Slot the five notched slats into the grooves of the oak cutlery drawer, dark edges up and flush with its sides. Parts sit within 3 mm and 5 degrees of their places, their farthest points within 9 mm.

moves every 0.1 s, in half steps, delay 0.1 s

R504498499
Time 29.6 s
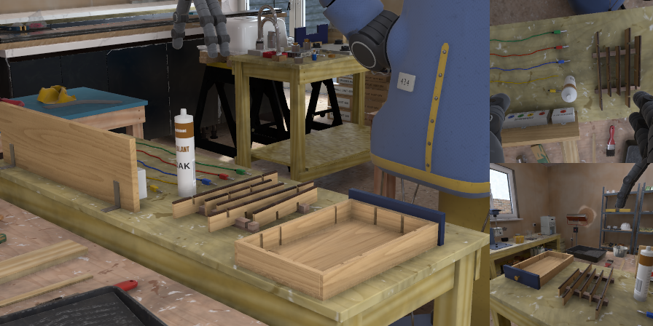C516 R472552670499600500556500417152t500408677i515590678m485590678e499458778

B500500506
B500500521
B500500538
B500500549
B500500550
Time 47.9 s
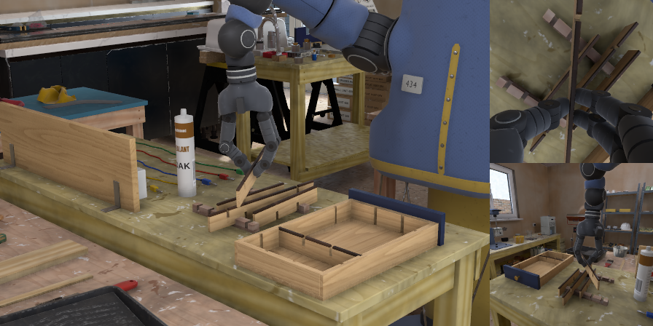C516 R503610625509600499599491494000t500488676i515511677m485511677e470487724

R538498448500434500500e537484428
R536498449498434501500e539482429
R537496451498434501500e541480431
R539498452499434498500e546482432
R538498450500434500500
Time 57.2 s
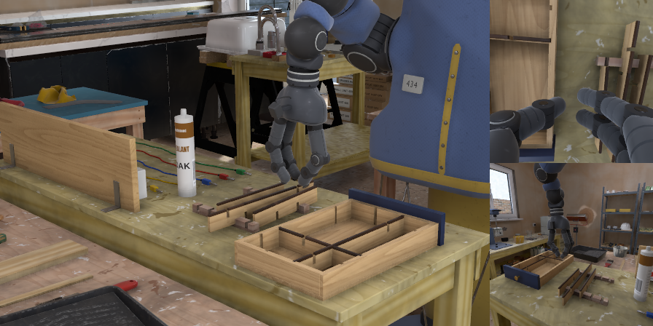C516 R520607606493600505431492572014t500481676i515517678m485517678e498469697

R446502591e456498576
R451518581e433530566
R460538569e430546548
R476548542
R495542514
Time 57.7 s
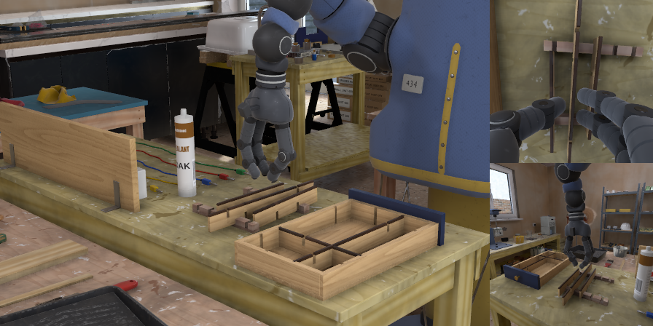C516 R508613626494600505431492572014t500481676i515517678m485517678e485474713

R504524499
hold
hold
hold
R502516499
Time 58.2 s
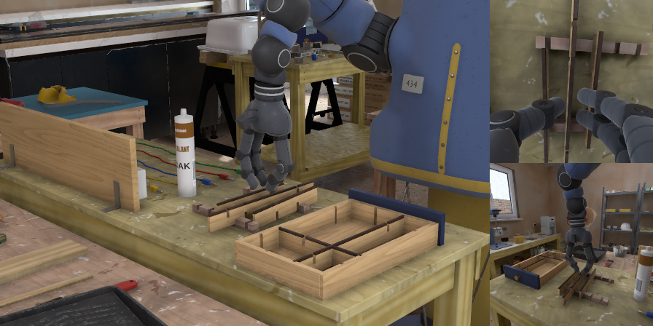C516 R507618626493600506431491572014t500481676i515517678m485517678e482477711

R501534498e477536483
R501536498501498502500e469548485
R502526499t500503500i500497500m500496500e471542491
R502512501t500504500i500496500m500495500
R501504504t500504500m500495500
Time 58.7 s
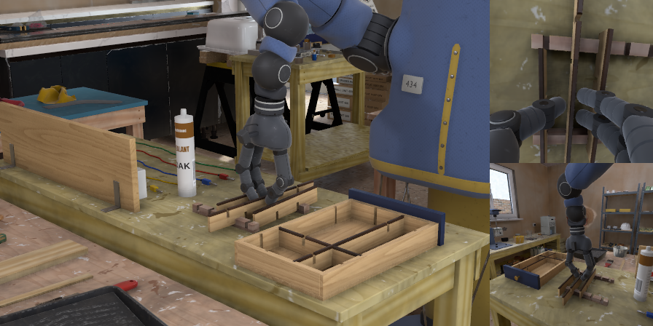C516 R507626626493600506430490571009t500483676i515515678m485515678e477485708

R502500501t500504500i500496500m500495500
Rt500504500i500496500m500495500
Rt500499500i500496500m500498500
Rt500503498i500498499m500497498
Rt500512495i500492497m500491496
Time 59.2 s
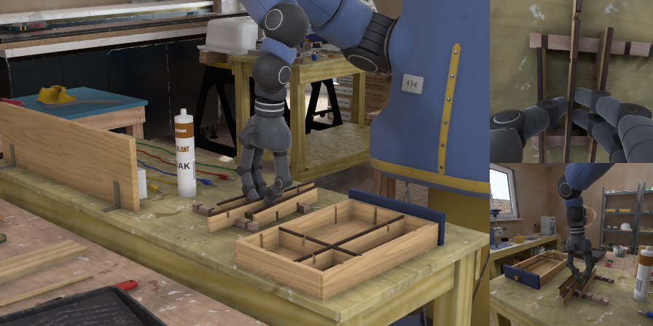C516 R507626626492600506430490571004t500485677i515511678m485511678e477485708

Rt500521490i500487494m500485493
R502494499t500522489i500485493m500483492
R502474499i500484492
R505450497
R514430482i500484493
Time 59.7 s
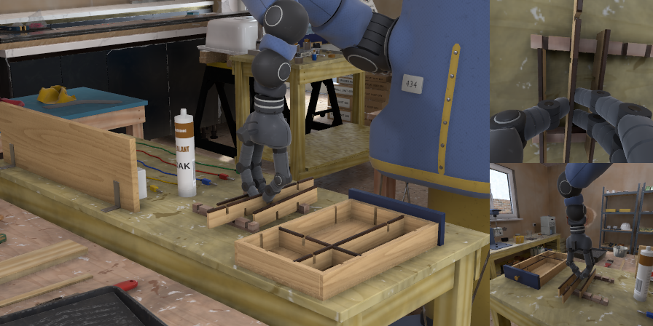C516 R507621626492600506430490571000t500488676i515511677m485510678e478483710

R525422460
R538436434e542472458
R550460416e548486431
R556482406e548500417
R555492404500502500500e547510413
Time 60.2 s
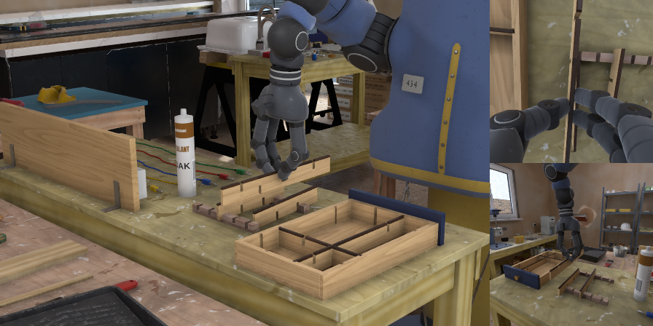C516 R518608608493599507430490571000t500488676i515511677m485510678e490477697

R555496404e547514413
R556500406e549518414
R554508409e548522417
R550516416
R538524440
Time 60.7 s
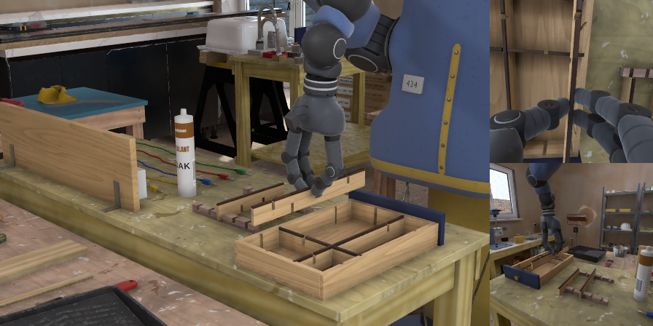C516 R532610583493599507431490572000t500488676i515511677m485510678e505481674

R522526465
R509516487
R503504497
hold
hold
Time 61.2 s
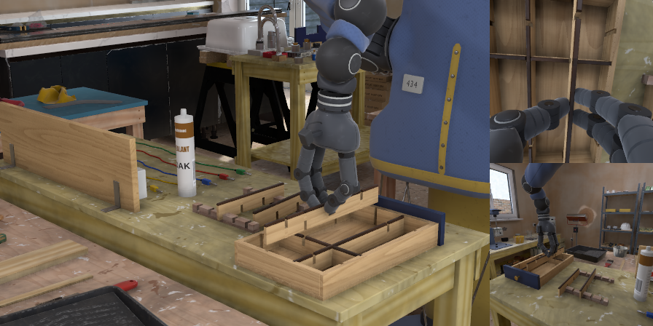C516 R535614578493600507431490572000t500488676i515511677m485510678e507485669

R504504501
R505512503
R505514503
R502510501
R502508499
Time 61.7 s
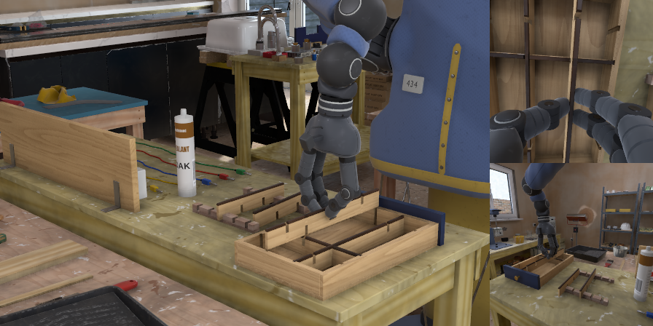C516 R535617578493600507431490572000t500488676i515511677m485510678e506486668

R502506499
R502504501498500499500
R501506504493500496500
R500508506492500492500
R498510507491500490500
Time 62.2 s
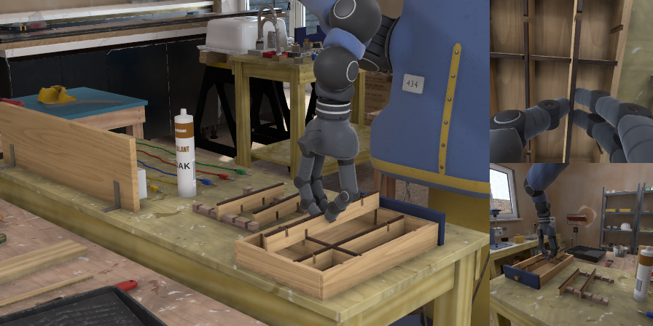C516 R535618579496600503431496572000t500488675i515511677m485510677e501488671

R499510504492500494500
R501510504495500497500
hold
hold
R506502498508500508500
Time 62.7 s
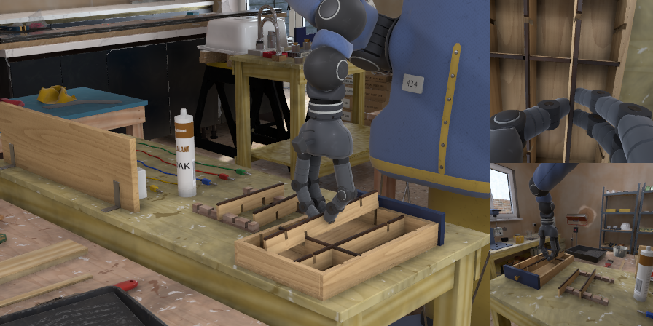C516 R534618579500600499431501572000t500488675i515511677m485510677e496490675

R507496496516500514500
R507494494511500511500
hold
R499496502t500520491i500483492
R498498501
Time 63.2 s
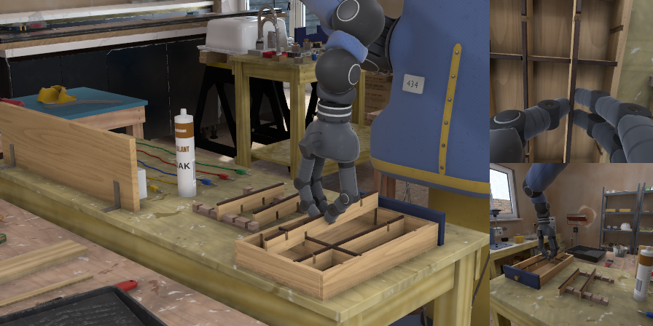C516 R535618578493600506431491572000t500488675i515511677m485510677e504488668

R500502500
R500504500
R499504502495500495500
R497502505489500490500
R497504505489500490500
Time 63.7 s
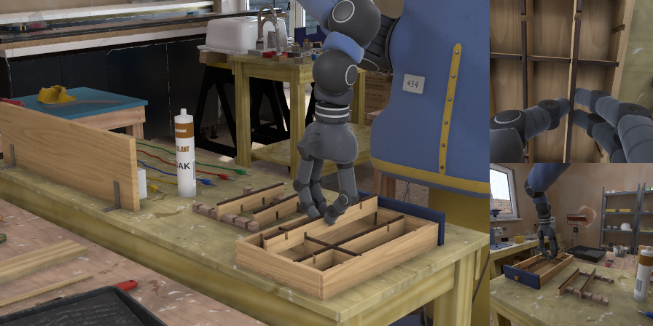C516 R534619579497600502431496572000t500488676i515511677m485510677e499489672

R499504502494500493500
R501504502497500497500
hold
hold
hold
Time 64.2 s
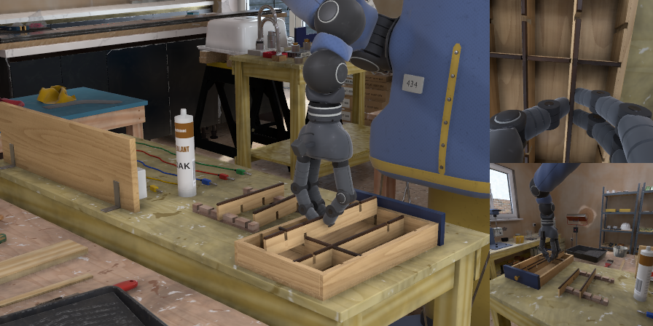C516 R534620579500600499430501572000t500488676i515511677m485510678e495490674

R504506499505500505500
R505512497511500510500
R505520497511500510500
R503520497506500507500e527506470
R502520499503500503500
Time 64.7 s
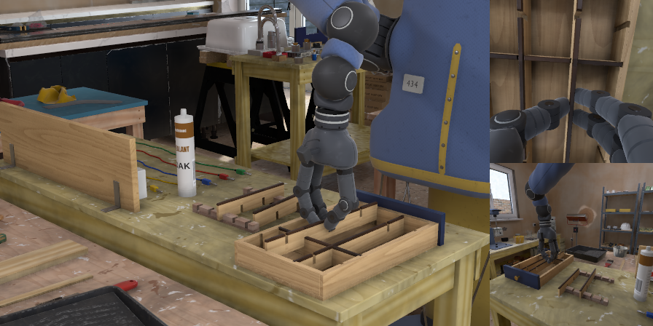C516 R535623579494600505431493572000t500488676i515510677m485510678e502490668

R502520499503500503500
R502520499
R502516499
hold
hold
R502502499
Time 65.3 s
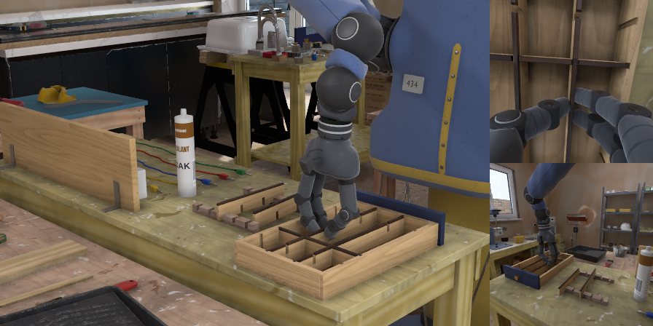C516 R535626578493600506431491572000t500488676i515511677m485510678e504492666

R502496499
R502494499
hold
R502494501
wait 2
R502502499
R502506499t500515493i500487494m500487495
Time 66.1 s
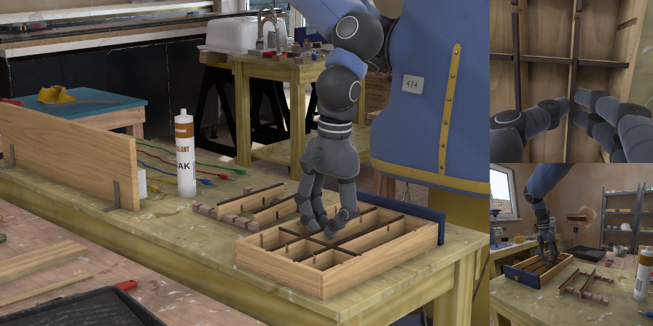C516 R535626578493600506431491572000t500488676i515511677m485510678e504491666

R502506499t500505498i500495498m500495498
Rt500499500i500501500m500501500
R502506501t500498500i500502500m500502500
Rt500497500i500503500m500503500
Rt500496500i500503500m500504500
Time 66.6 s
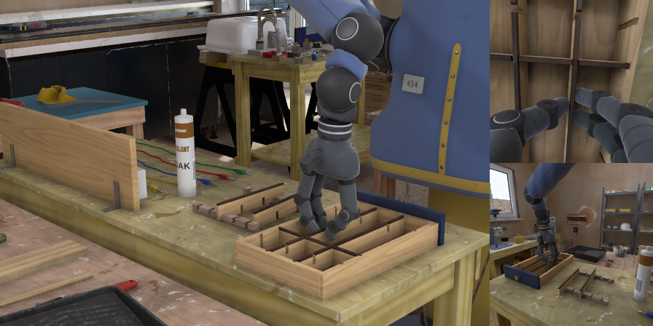C516 R535627578493600506431491572005t500486676i515513678m485513678e503492665

Ri500503500m500503500
Rm500503500
Rt500499500i500502500
Rt500499500
Rm500501500
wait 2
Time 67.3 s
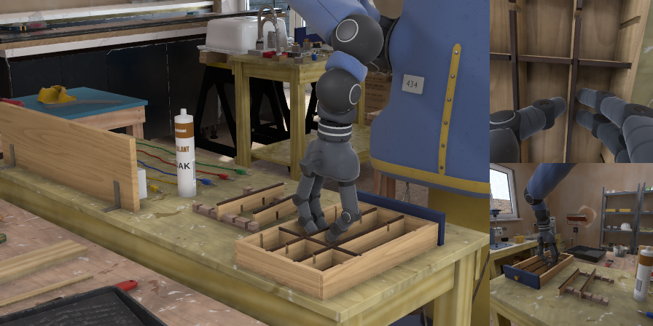C516 R535627579493600506431491572013t500482676i515517678m485517678e503492665

R502476499
R501454502
R496432518
R491422538502500499500
R481430561
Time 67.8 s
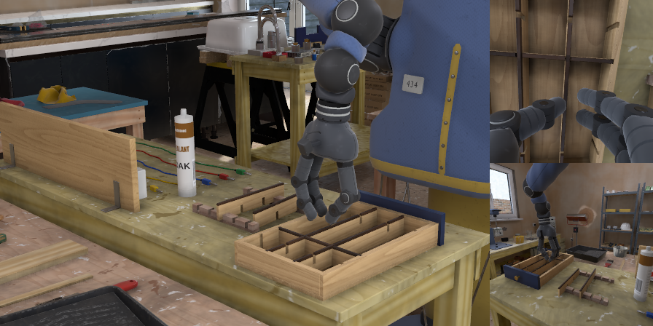C516 R534616581493600506431491572013t500482676i515517678m485517678e504487669

R472452582503498497500e468464573
R467474592e459474577
R468490596503498497500e454486576
R468502598
R468510596503498497500
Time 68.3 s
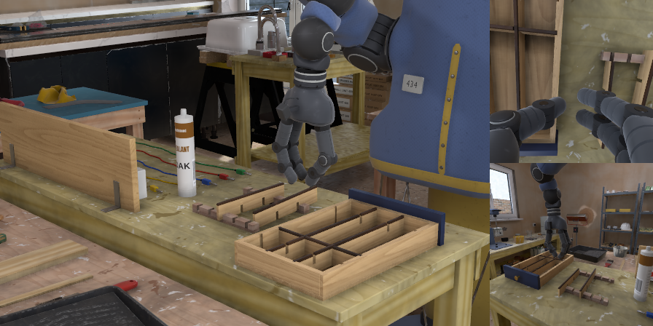C516 R525608604494600507430491570013t500482676i515517678m485517678e494477691

R472524588
R477538575504498499500
R486544549e473520516
R496540522e485518498
R502522506
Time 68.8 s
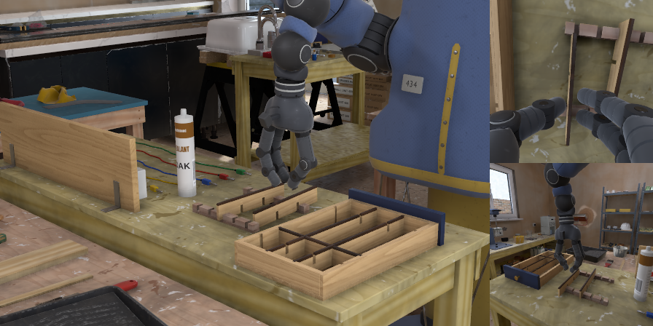C516 R518617623495600508428491569013t500482676i515517678m485517678e483480706

hold
hold
hold
hold
R502518501
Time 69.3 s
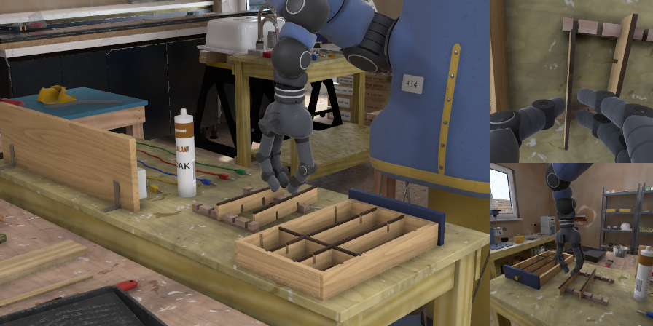C516 R518618624495600509428491569013t500482676i515517678m485517678e482481705

R502536501
R501540502
R502528499500500500500
R504514501
hold
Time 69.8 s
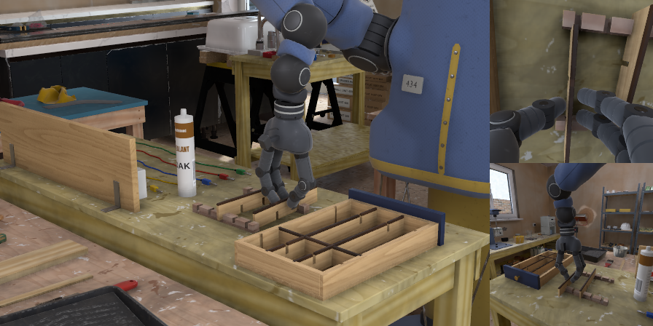C516 R518627624496599509428491569013t500482676i515517678m485517678e480486702

hold
R502498499t500503500i500497500m500496500
Rt500504500i500496500m500495500
Rm500495500
Rt500504501i500496501m500495500
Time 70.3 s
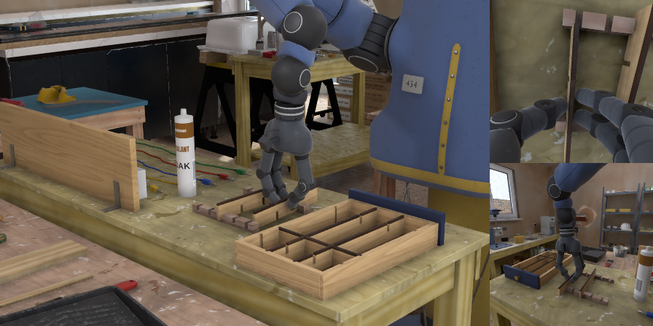C516 R518627624496600509428491569006t500485676i515514678m485513678e479487701

Rt500504501i500496501m500495500
Rt500499500i500495500m500498500
Rt500504498i500497498m500496498
Rt500513494i500491496m500490496
Rt500522489i500486493m500485493
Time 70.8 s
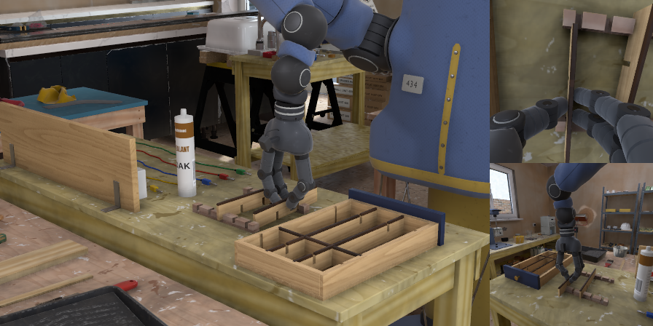C516 R518627624496600509428491569002t500486677i515511678m485510678e479487701

Rt500524488i500484492m500483492
Rt500522489i500483492
Rm500483492
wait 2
R502476499
R505452497500502500500
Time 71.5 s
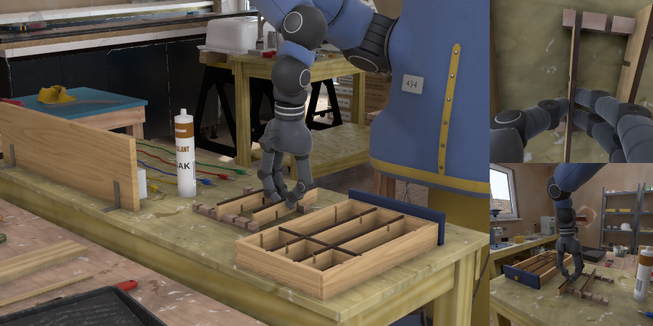C516 R518627624496600509428491569000t500488676i515510678m485510678e479487701

R523434484500514500500e520468507
R537432469500528500500
R547446458501544502500
R549472458501558502500
R551488457501564502500e508520459
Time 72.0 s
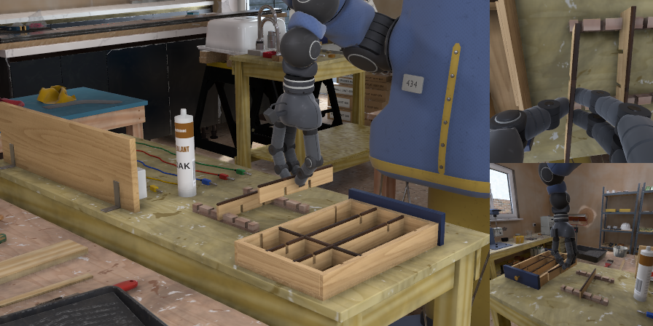C516 R526612617497600509449491585000t500488676i515510678m485510678e485481699

R549494460501564502500e506520461
R551494459499564502500e504524462
R552496461499564502500e502528460
R551498459501566502500e503530458
R549500460500566500500e504532460
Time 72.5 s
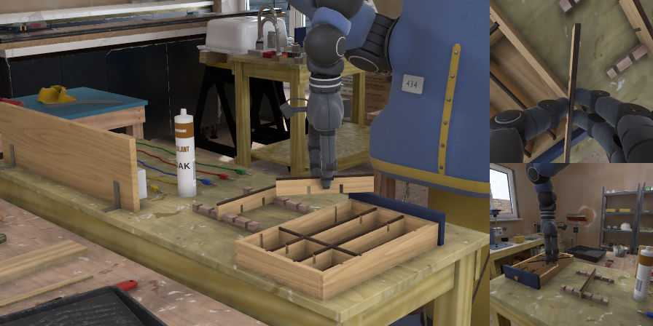C516 R540610606502600509508491599000t500488676i515510678m485510678e488487687

R549502458501564502500e506532459
R551500459501564502500e508532459
R553504459501562502500e509532456
R551506459501554502500e513532455
R544512463501536502500e514528459
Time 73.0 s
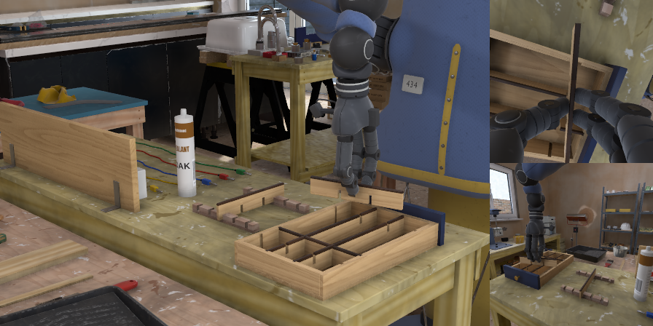C516 R553612595506600507563491577000t500488676i515510678m485510678e491495675

R534516474500518500500e512522468
R519512487
R507502496498502501500
hold
hold
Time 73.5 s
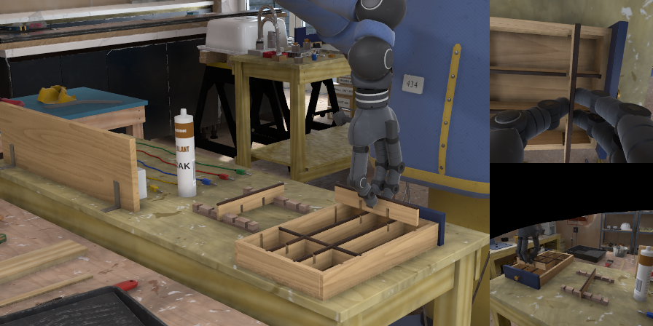C516 R559614590506600506572491569000t500488676i515510678m485510678e493497671

R498500501498498501500
R496504499
R498506501498498501500
R502508499
R502508499
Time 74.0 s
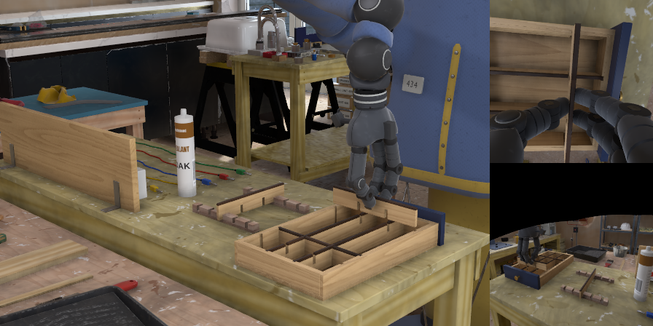C516 R558615590506600505571492569000t500488676i515510678m485510678e492498672

R502506499
R502506501
R502506501
R504504501497500505500
R505506503494500508500
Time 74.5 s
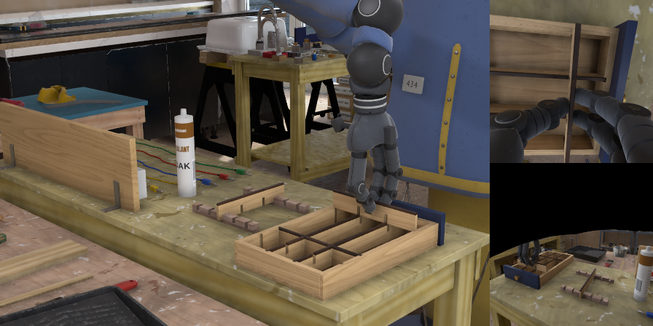C516 R558618590506600504571493570000t500488676i515511678m485510678e492499671

R505508505492500508500
R505506505492500508500
R505506505494500508500
R503506503
R502504501499500502500
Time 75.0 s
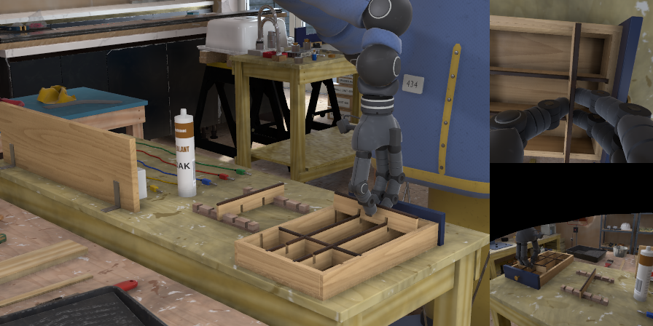C516 R559619590498600498572502570000t500488676i515510677m485510678e494498670

hold
hold
R500506500505500495500
R497512497510500489500
R497518497510500491500
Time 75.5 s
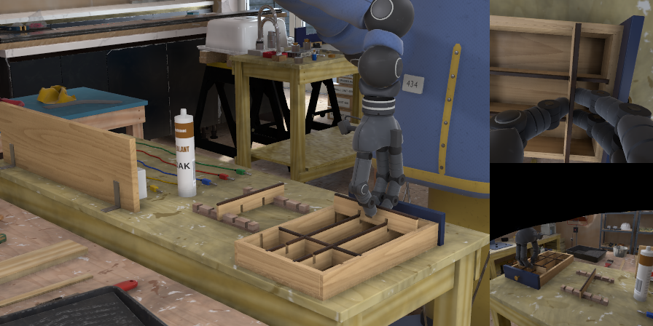C516 R559620590499600499572501570000t500488676i515510677m485510678e493498670

R499522498507500494500
R500520500
R500518500501500498500
R502518499501500498500
R502516499
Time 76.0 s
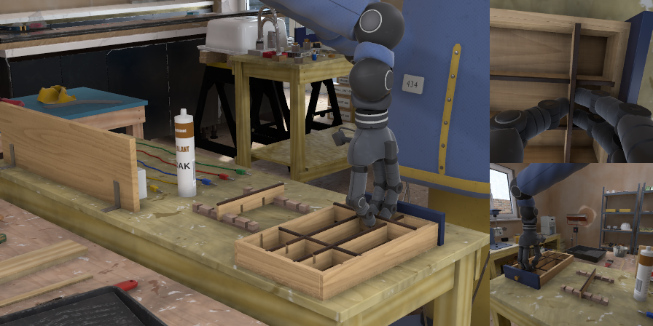C516 R558625590505600505572493569000t500488676i515510677m485510678e491505668

hold
hold
R502500501
R501496502
R500494500
R502492499
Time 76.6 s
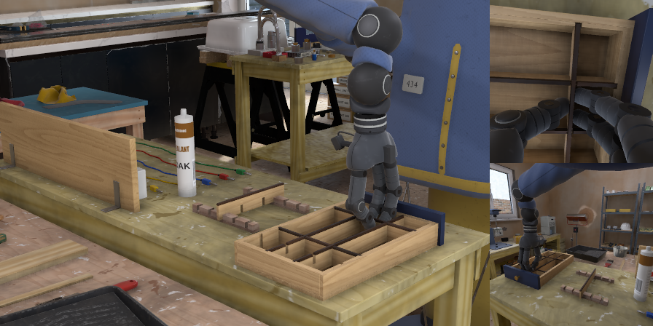C516 R558626590506600505572493569000t500488676i515511678m485510678e491505668

hold
hold
hold
R502502499
R502508499t500516492i500488494m500486494e503502495
Rt500506498i500496498m500495498
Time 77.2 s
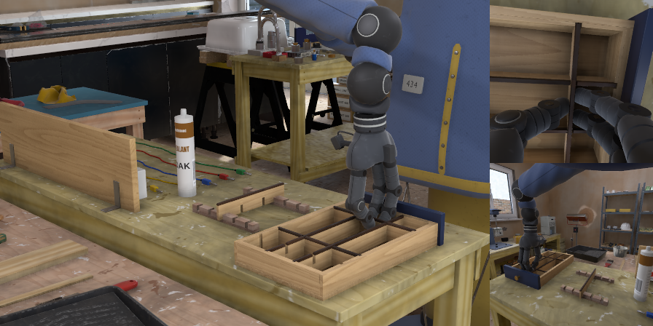C516 R558626590506600505572493569000t500488676i515511677m485510678e491505668

Rt500499500i500501500m500501500
Rt500498500i500502500m500502500
Rt500496500i500503500m500503500
R502502501t500496500i500503500m500504500
Ri500503500
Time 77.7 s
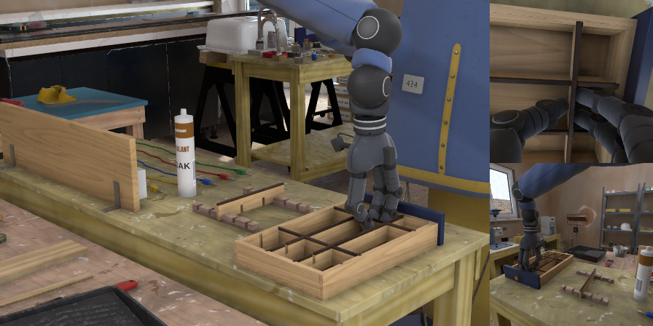C516 R558627590506600505572493569008t500484676i515514678m485514678e491505668

Rt500498500m500503500
Ri500502500
Rt500499500
Rm500501500
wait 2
R502478501t500499500
R497454503
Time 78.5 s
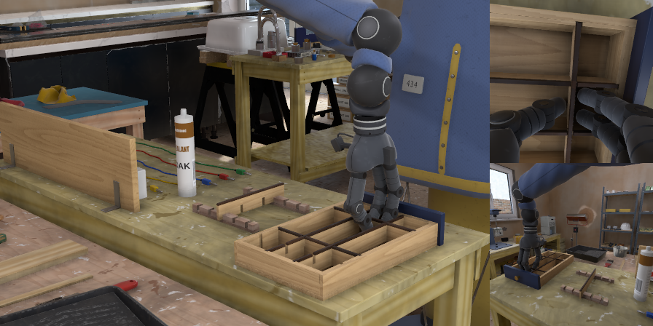C516 R558627590505600505572493569013t500482676i515517678m485517678e491504668

R479434516500506500500
R461430533500516500500
R440444547502538499500
R428468557502558499500e437502583
R425486560502566499500e434514586
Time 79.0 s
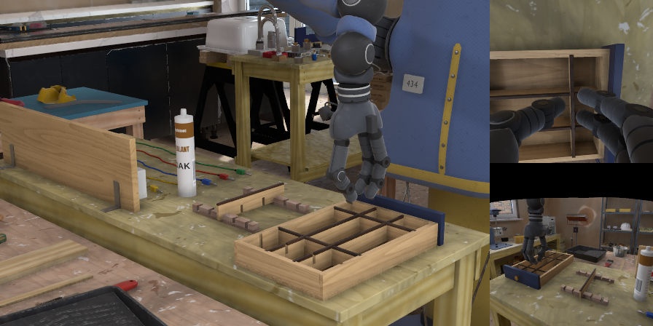C516 R549612596506600504581493558014t500481676i515517678m485517678e484498681

R426494557502568499500e436522586
R430498556502568499500e438526585
R430498556502568499500e454506589
R428498557500568500500e467490592
R428496557500570500500e465500594
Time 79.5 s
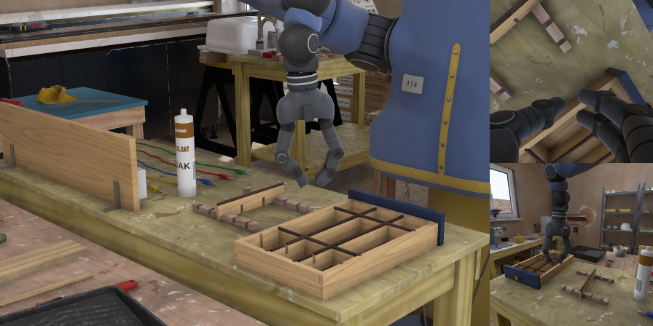C516 R528611612509600499600491498014t500481676i515517678m485517678e468501706

R431498558500570500500e462518589
R430506556502566499500e463528585
R428512557502560499500e466530582
R433518553501548502500
R455526539501530502500
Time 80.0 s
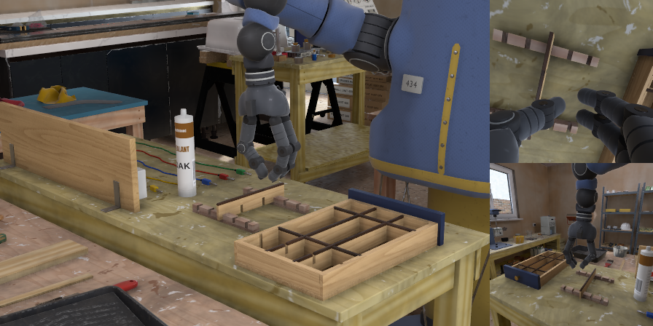C516 R505613629507599493576490436014t500481676i515517678m485517678e457506735

R475530521
R491518506501504502500
hold
R504496501500500500500
hold
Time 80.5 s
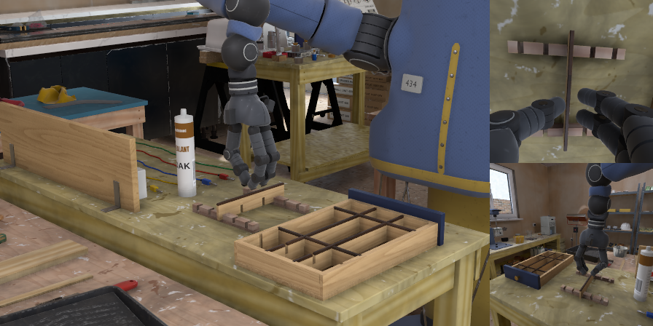C516 R500618633506600492569490428014t500481676i515517678m485517678e455510738

R501502502
R500518500
R502532499
R502534501e495518495
R502526501
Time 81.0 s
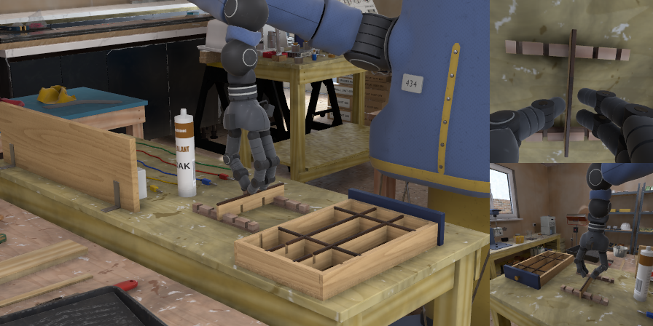C516 R500623633506600492569490428014t500481676i515517678m485517678e454513737

R502512501
hold
hold
Rt500503500i500496500m500496500
Rt500504500m500495500
Ri500496500m500495500
